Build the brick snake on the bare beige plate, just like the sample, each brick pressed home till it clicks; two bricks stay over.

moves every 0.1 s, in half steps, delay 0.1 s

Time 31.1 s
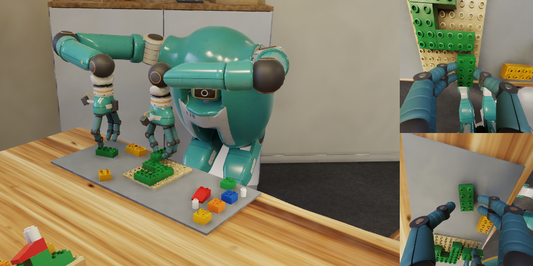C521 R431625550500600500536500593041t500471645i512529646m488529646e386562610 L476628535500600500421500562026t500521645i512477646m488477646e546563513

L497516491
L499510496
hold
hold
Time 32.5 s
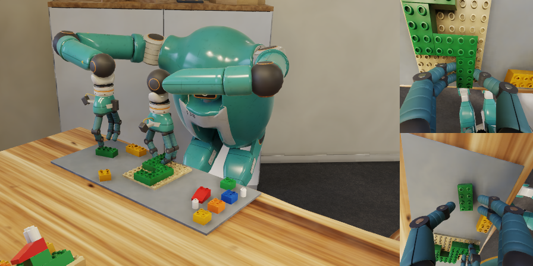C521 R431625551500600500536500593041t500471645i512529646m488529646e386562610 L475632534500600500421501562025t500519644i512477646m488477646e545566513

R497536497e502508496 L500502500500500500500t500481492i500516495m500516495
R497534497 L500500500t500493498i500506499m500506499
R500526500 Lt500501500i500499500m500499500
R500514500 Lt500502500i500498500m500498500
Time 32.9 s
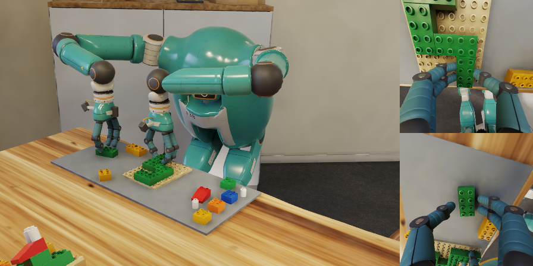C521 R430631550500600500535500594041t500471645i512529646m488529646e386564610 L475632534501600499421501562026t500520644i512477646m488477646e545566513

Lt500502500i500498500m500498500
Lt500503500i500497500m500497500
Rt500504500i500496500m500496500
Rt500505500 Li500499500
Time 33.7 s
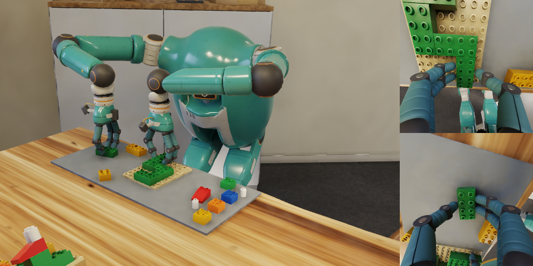C521 R430633550500600500535500594030t500477646i512524646m488524646e386565610 L475632534500600500421501562035t500524645i512473646m488472646e545566513

Rt500503499i500498500m500499500 Lt500502500m500501500
Rt500508497i500494498m500494498 Lt500503500i500499500
Rt500514495i500490497m500490497 Lt500504500m500500501
Rt500515494i500489496m500489496
Ri500488497m500488497 Lm500499500
Lt500501501
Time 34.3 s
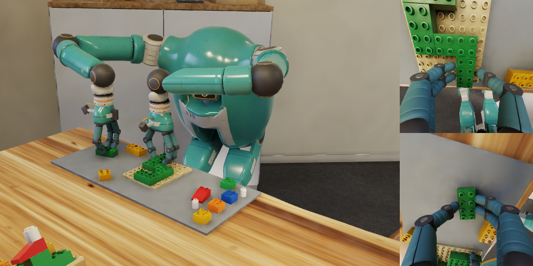C521 R430633550500600500535500594027t500479645i512523646m488523646e386565610 L475632534500600500421501562038t500528645i512473646m488473647e545566513

L500498500
Rt500514495i500488496 L500482500
L502464493i500499500
L514468465
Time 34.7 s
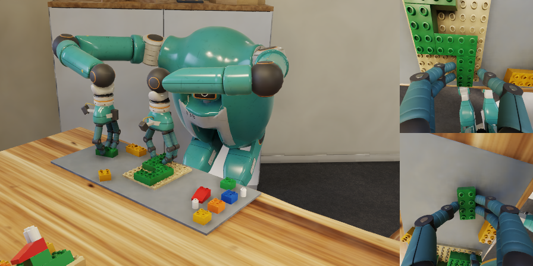C521 R430633550500600500535500594027t500479645i512523646m488523646e386565610 L475630534500600500421501562040t500529646i512473646m488472646e545565513

L527482433500498500500e540482496
L537494413e550490494
R500498500 L538498406500498500500
R500480500 L541502404
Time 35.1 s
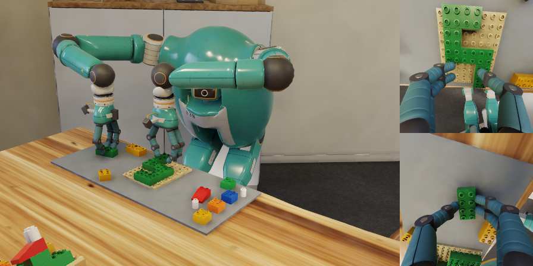C521 R430633550500600500535500594026t500479645i512523646m488523646e386565610 L480625521500600499421500561040t500529646i512472646m488472646e553561512

R504460499 L541500404500498500500
R524448491500504500500 L541502404500496500500
R549446482500508500500 L541502404
R573462470500510500500 L541504404499498499500
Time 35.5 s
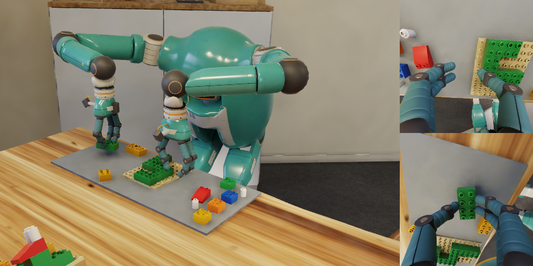C521 R433625550500600500536500593026t500479645i512522646m488523646e387562609 L489625500500600500420500559040t500529646i512472646m488472646e562563512

R590482464500512500500e550490428 L541502404499496499500
R597496463500514500500e557490427 L541502406
R599500462500516500500 L541502406500498500500
R597502463500516500500 L537504413
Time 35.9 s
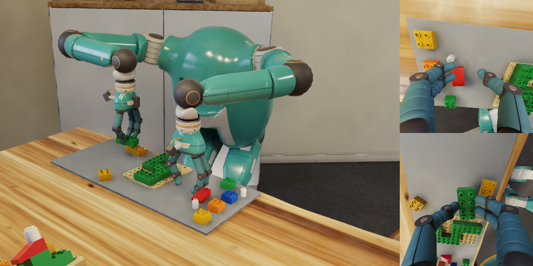C521 R451620542500600500544500590026t500479645i512522646m488523646e397559594 L498625479500600500418500558040t500529646i512472646m488472646e564564512

R597500463499516499500 L532502423
R597500463499514499500 L526500440499498499500
R594502463500514500500e584496446 L518500461
R587514467500512500500 L509500480
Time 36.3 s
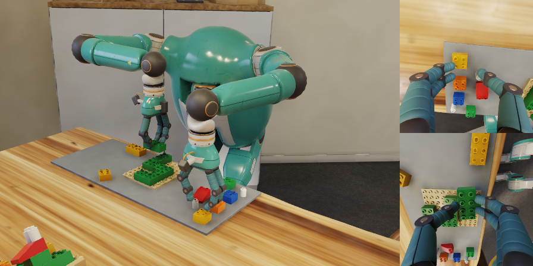C521 R473620534500600500555500584026t500479645i512522646m488523646e413560580 L505626462500600501418499557040t500529646i512472646m488472646e560566512

R574528474499508499500
R543536484499506499500
R516534493
R503522497
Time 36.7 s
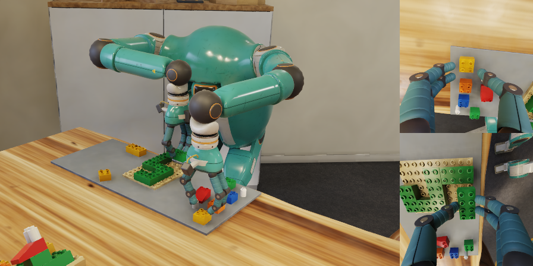C521 R488625529500600501561500580026t500479645i512522646m488523646e427563572 L506626459500600500418500557040t500529646i512472646m488472646e558566512

hold
R499500501
hold
R499500501
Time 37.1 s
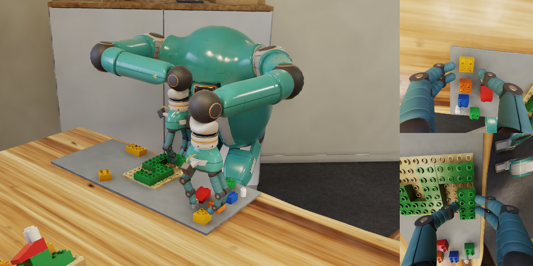C521 R489628529500600500561500579026t500479645i512522646m488523646e428565572 L506625459500600500418500557040t500529646i512472646m488472646e558566512

R493506504501500499500
R489512505503500497500
R491512505
R497508503
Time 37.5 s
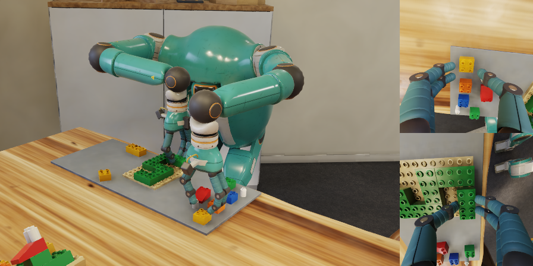C521 R487629529501600501561498579026t500479645i512522646m488523646e426566572 L506625459500600500418500557040t500529646i512472646m488472646e558566512

hold
R500502500
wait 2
R500508500t500522491i500482494m500481493
R500516500t500529485i500475490m500475489
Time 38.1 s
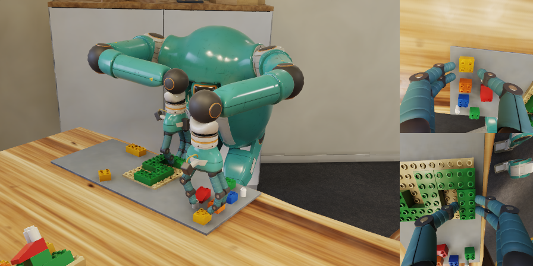C521 R487630530501600501561498579026t500479645i512522646m488523646e426566572 L506625459500600500418500557040t500529646i512472646m488472646e558566512

R500522500501500499500t500530485m500475489
R500528500m500475490
R500532500t500530485m500476491
R500530500
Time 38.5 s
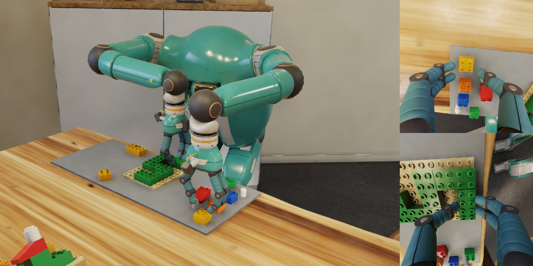C521 R487631530502600501561498579025t500480644i512522646m488522646e425567573 L506625459500600500418500557040t500529646i512472646m488472646e558566512

R500532500
hold
hold
R500514500t500525488i500479493m500479493e501498499 L497518494500502500500
R500502500500500500500t500518493i500485496m500485496 L496534493
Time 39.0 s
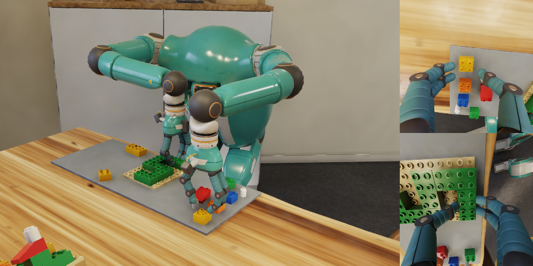C521 R487632530503600501561497579025t500480644i512522645m488522645e425568573 L506626459500600500418500557040t500529646i512472646m488472646e558566512

R500500500t500507498i500495499m500495499 L497534494
Rt500499500i500501500m500501500 L499520499t500495500i500503500m500504500
Rt500499500i500502500m500502500 L499512501i500504500m500505500
Rt500498500i500502500m500503500 L500504500t500494500i500504500
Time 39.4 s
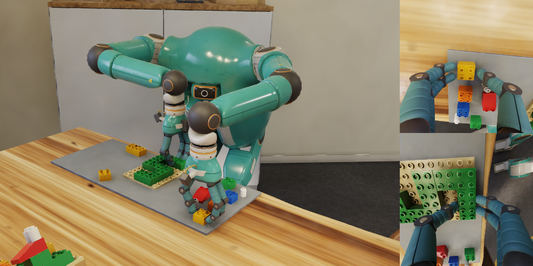C521 R487631530503600501561497579029t500478645i512524646m488524646e425567573 L506632459500600500418500557036t500527646i512473646m488474646e557570512

Rt500498500i500503500 Lt500494500i500504500m500505500
Lt500495500i500504500m500505500
Rt500497500i500501500 Lt500500499i500504500m500499500
Rt500496500 Lt500494498i500503499m500504499
Rm500501500 Lt500488496i500507498m500508498
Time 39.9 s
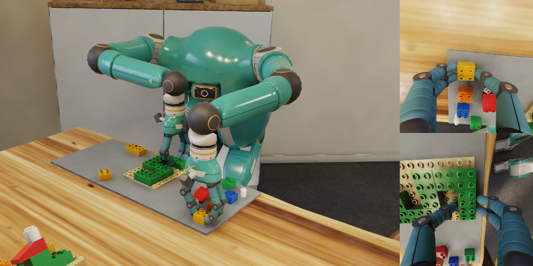C521 R487632530503600501561497579034t500476645i512527646m488526646e425567573 L506632459500600500418500557029t500523646i512477647m488477647e557570512

Rt500497500i500501500 Lt500483494i500510497m500512496
hold
R500496500 Li500512496m500513496
R500482500
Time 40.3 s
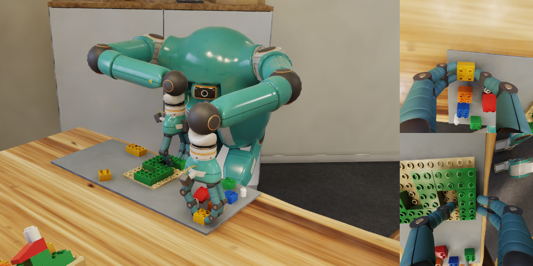C521 R487632530502600501561498579039t500472645i512527646m488527646e425567573 L506632459500600500418500557026t500521645i512477646m488477646e557570512

R494468497500502500500
R472470488500508500500
R445480477500514500500t500499501m500501501
R423490471501522501500
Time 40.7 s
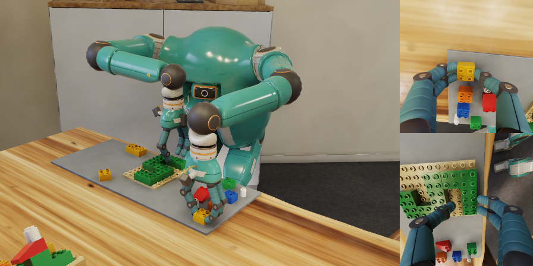C521 R484626528502600501563498578039t500471645i512528646m488527646e424564573 L506632459500600500418500557026t500521645i512477646m488477646e557570512

R410498466500530503500m500501500 L500498500
R409502465499534501500e467494520 L500482500
R411502463499534501500 L498464504500498500500
R411500463500534503500 L492450521500486500500
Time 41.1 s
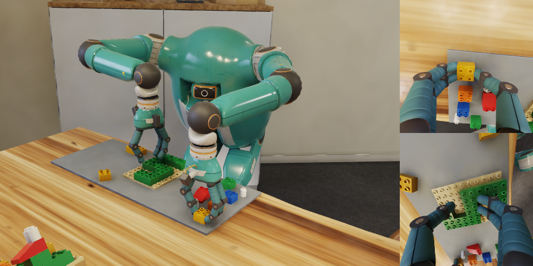C521 R466625521502600501578498563041t500470646i512528646m488528647e416563577 L506630459500600500418500557026t500521645i512477646m488477646e557569512

R410504466500532503500 L486450543500472500500
R417500468499526501500 L477462566500462500500
R427500472499522501500 L471480585500454500500
R447500479500516503500 L469492590500448500500
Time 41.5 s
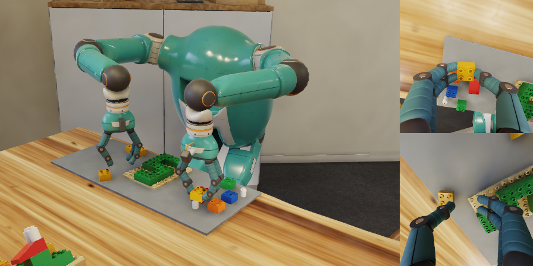C521 R447625513501600500590499543041t500470646i512528646m488528646e413564580 L503621468500600500409500541026t500521645i512477646m488477646e562563512

R465500486500508503500 L471496588500444500500e513484502
R483500494500504500500 L471500588501444501500e507484502
R493500498 L472500587501442501500
L471498585501442501500
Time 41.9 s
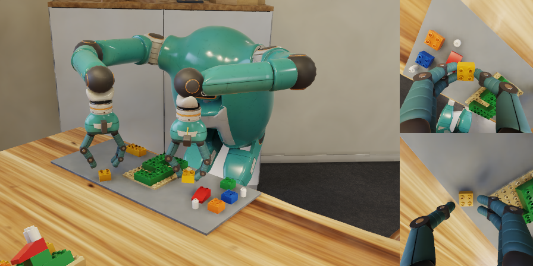C521 R438625510500600500594500535041t500470646i512528646m488528646e412565580 L496620488500600500400500501026t500521645i512477646m488477646e566560512

L471498585500444500500
L469500587500444500500
L471500588501444501500
L470500591503444500500
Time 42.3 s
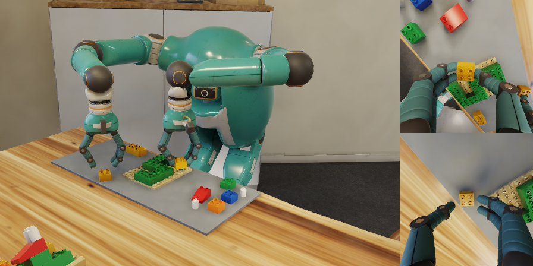C521 R438625510500600500594500535041t500470646i512528646m488528646e412565580 L490620507500600499409500460026t500521645i512477646m488477646e563558513

L469500592503448500500e462488503
L471500585501456501500e460486504
L475504576500466500500
L484514550500478500500
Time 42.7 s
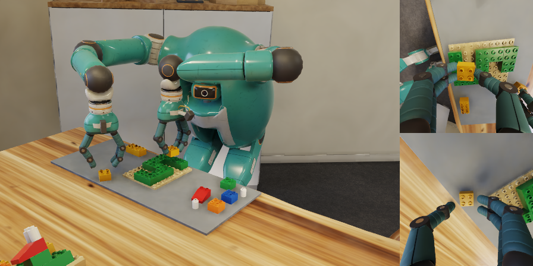C521 R438625510500600500594500535041t500470646i512528646m488528646e412565580 L484620525500600500428500431026t500521645i512477646m488477646e556555513

L491522525501488501500
L497516508
hold
L500500500
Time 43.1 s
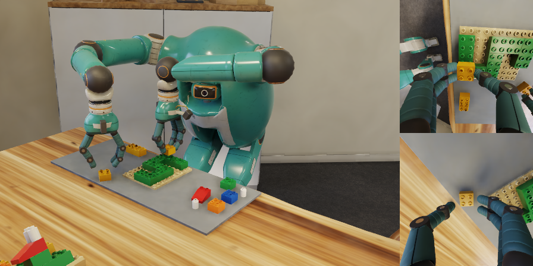C521 R438625509500600500594500535041t500470646i512528646m488528646e412565580 L481623534500600500439500421026t500521645i512477646m488477646e551557513

hold
L500502500501500499500
L501508499
L501514499504502499500
L501512499
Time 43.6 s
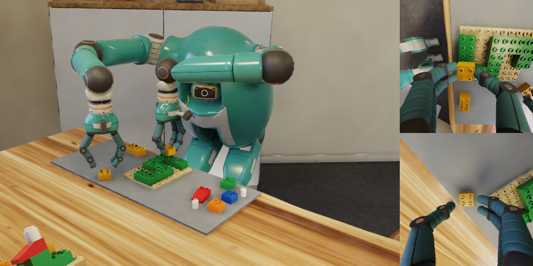C521 R438625510500600500594500535041t500470646i512528646m488528646e412565580 L481624534500600501439501421026t500521645i512477646m488477646e551557513

L500508500
hold
L500502500
hold
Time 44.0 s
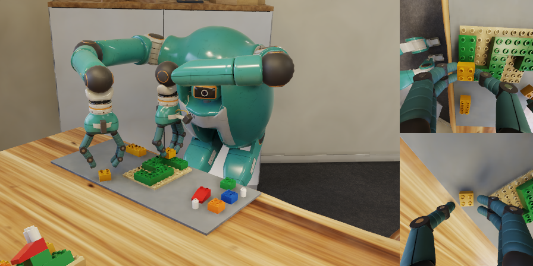C521 R438625510500600500594500535041t500470646i512528646m488528646e412565580 L481626534500600502438502422026t500521645i512477646m488478646e551559513

hold
L500508500t500478491i500518494m500519493
L500514500501500499500t500470485i500524490m500526489
L500518500t500470485
L500522500t500470485i500524491
L500522500
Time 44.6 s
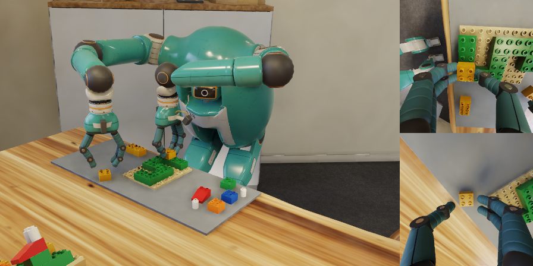C521 R438625510500600500594500535041t500470646i512528646m488528646e412565580 L481627534501600503438502422025t500520645i512478645m488478646e551559513

L500526500t500469484m500525490
hold
hold
R500520497 L500512500501500499500t500474488i500521493m500522493
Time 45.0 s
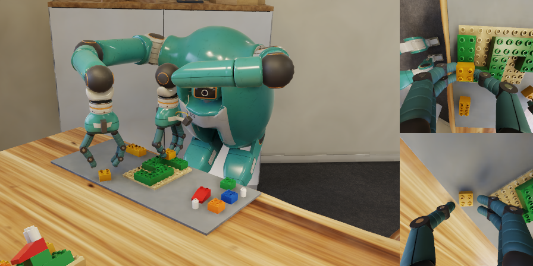C521 R438625510500600500594500535041t500470646i512528646m488528646e412565580 L481627534500600502438502421025t500519644i512477645m488477646e551560513

R500536497e501510499 L500500500500500500500t500482493i500515496m500516496
R499536499 L500500500t500493498i500505499m500505499
R500524497499498501500t500505500i500497501m500496500 L500500500t500500499i500499500m500499500
R500514500t500506500i500496501m500495500 Lt500501500i500498500m500498500
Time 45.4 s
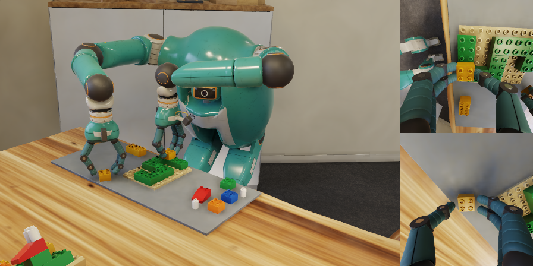C521 R438632509500600500594500535041t500470646i512528646m488528646e412567579 L481627534500600502438502421027t500521645i512476646m488477646e552559513

R500504500500500500500t500506500i500496500 Lt500502500i500497500m500497500
Rt500506500i500494500m500495500 Lt500503500i500497500m500497500
Rt500506500i500494500m500495500
Rt500501500i500499500m500499500 Lt500503500i500501500m500500499
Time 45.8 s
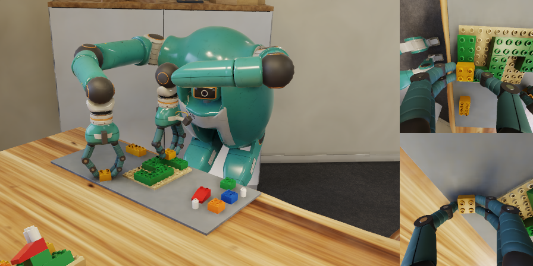C521 R438633509500600500594500535029t500477646i512523647m488523647e413568579 L481627534500600502438502421033t500524645i512473646m488473646e552559513

Rt500506498i500496499m500496499 Lt500504500i500501500m500499500
Rt500512495i500492497m500492497 Li500500501
Rt500517493i500488495m500489496 Lt500503501
Ri500488496m500489496 Li500499500
Ri500487496m500488496 L500496500
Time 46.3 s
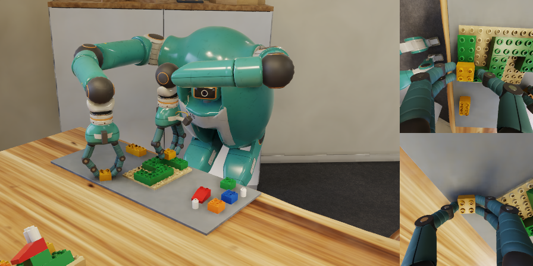C521 R438633509500600500594500535027t500479645i512523647m488523646e413568579 L481627534500600502438502421038t500528645i512473647m488472646e552559513

Rt500515495 L500480500
L503466494500502500500t500501500i500499500
L518472467500518500500
L533486436500534500500
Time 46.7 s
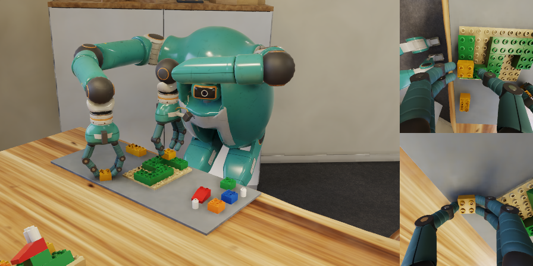C521 R438633509500600500594500535027t500479645i512522646m488522646e413568579 L481623534500600502438502422040t500529646i512472646m488472646e552557513

L543498421500548500500
L546506418500556500500e552500500
L545508419499558501500e547504500
R500496500 L542506425497560500500e540506501
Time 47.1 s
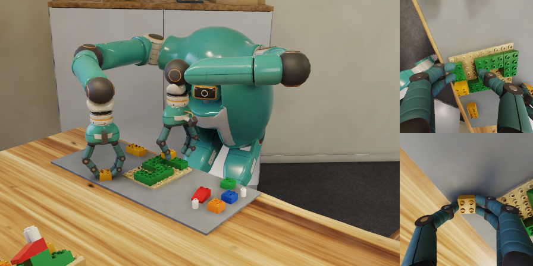C521 R438633509500600500594500535027t500479645i512522646m488522646e413568579 L488621520500600502418501442041t500530646i512472646m488472646e563558513

R500482500 L540506429497560500500
R503464500500498500500 L539508430500560500500
R523446501500488500500 L537508429500560500500
R548444501500476500500 L537506429497560500500
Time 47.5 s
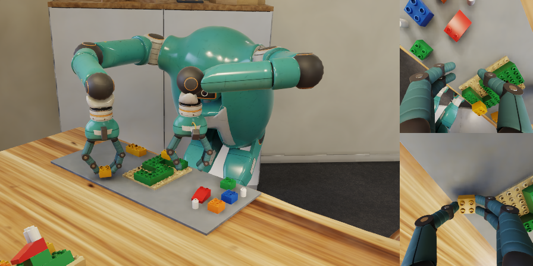C521 R438629509500600500593500536027t500479645i512522646m488522646e413566580 L499623502500600502401501489041t500530646i512472646m488472646e571559513

R575460504500466500500 L543508426497560500500
R595482504500460500500 L543508423499558501500
R603494504500458500500e548494472 L542508422500554500500
R602498503503460500500e553494475 L540506426500548500500e506506503
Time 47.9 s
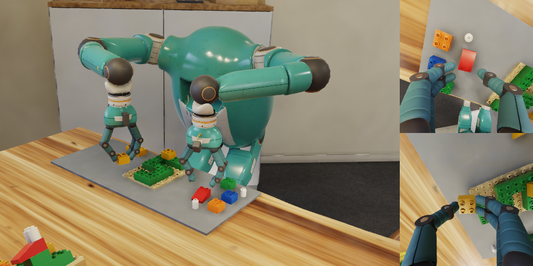C521 R451620510500600500584500554027t500479645i512522646m488522646e418562576 L506624488500600501404500528041t500530646i512472646m488472646e576562513

R595502504501464499500e553500475 L533506444500536500500
R585502503499470499500e547500480 L522502462499522501500
R556516505500482500500 L510504482497510500500
R528520501500492500500
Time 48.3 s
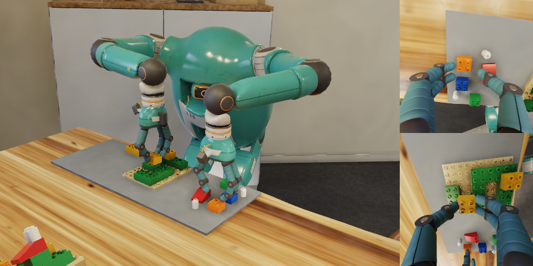C521 R475620511500600500563500577027t500479645i512522646m488522646e430562571 L515626473500600501418499558041t500530646i512472646m488472646e576563513

R508518500
hold
hold
R500500500
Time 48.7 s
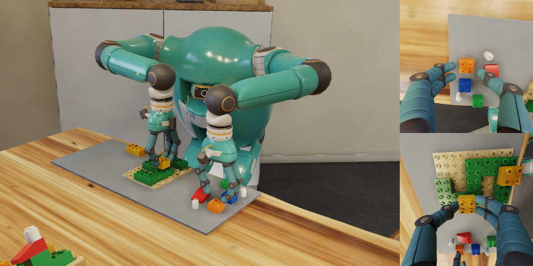C521 R478623512500600500560500580027t500479645i512522646m488522646e432563570 L515626472500600500419500559041t500530646i512472646m488472646e576563513

R500502500
R499508499501500499500
R499512499502500496500
R500512500
R500508500
